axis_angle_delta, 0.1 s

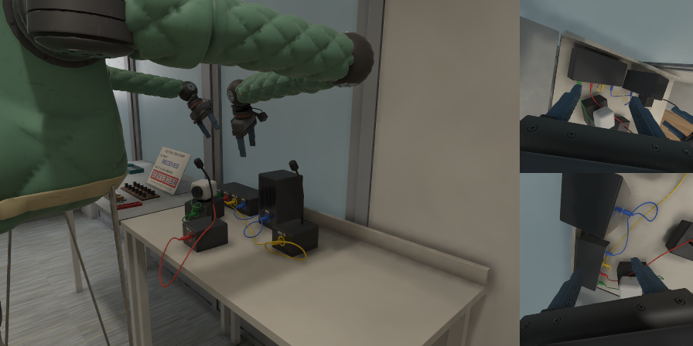R 755 268 299, 26 14 -95, -85 -43 -30, 77. L 830 611 319, 26 -51 -82, 0 -85 53, 77. Base. Camera -88 -784 539, 63 74 -24, 76 -65 0

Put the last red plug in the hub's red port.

done
